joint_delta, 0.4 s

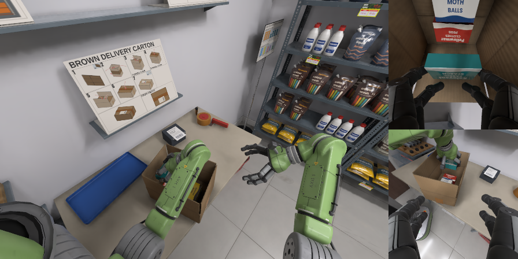R joints 17 -9 74 51 127 -157 75, 506 -123 269, 3 79 -61, 99 4 10, 110, tips 18 -63 147, 18 63 147, -18 63 147, -18 -63 146. L joints -19 -20 71 60 12 -140 44, 491 224 167, 15 62 -77, -97 24 1, 86, tips 18 50 146, 18 -52 146, -18 -26 145, -18 26 145. Torso joints 790. Base. Camera 116 15 792, 72 14 -68, 19 -98 0

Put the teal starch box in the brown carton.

R500500500500500500500499t500500499i500500500m500500499r500501500 L499509415486431627476485t500484500i500523499m500498501r500502501 B500500500
